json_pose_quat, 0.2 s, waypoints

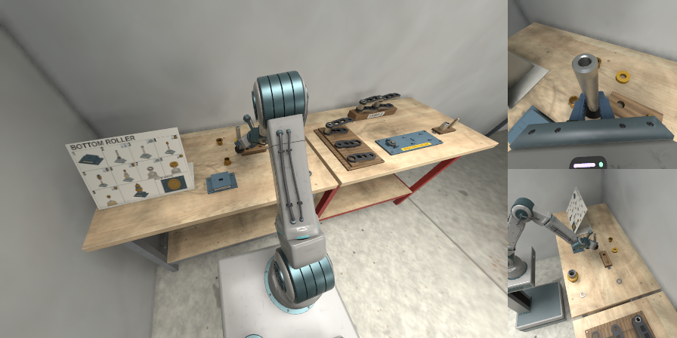R 679 53 136, 62 45 -64, 59 -81 0, 21. Base. Camera 0 133 700, 64 -15 -75, -23 -97 0
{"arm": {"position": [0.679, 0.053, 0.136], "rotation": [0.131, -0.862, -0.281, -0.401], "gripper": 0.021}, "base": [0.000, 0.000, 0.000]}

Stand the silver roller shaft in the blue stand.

{"arm": {"position": [0.636, 0.090, 0.137], "rotation": [0.133, -0.860, -0.284, -0.402], "gripper": 0.000}}
